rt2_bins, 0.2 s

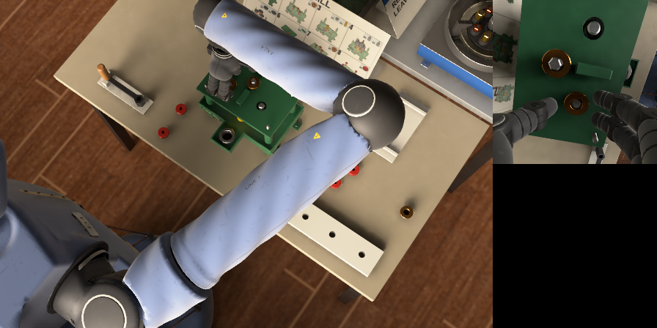R 664 -17 986, -1 0 -100, -99 -14 1, 44, tips 0 -34 177, 15 32 178, -15 32 178. Base. Camera 196 -504 2509, 19 20 -96, 59 -81 -5

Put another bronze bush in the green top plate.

0 128 128 133 128 128 128 182 128 128 128 128 128 128 128 128 128 128 128 128
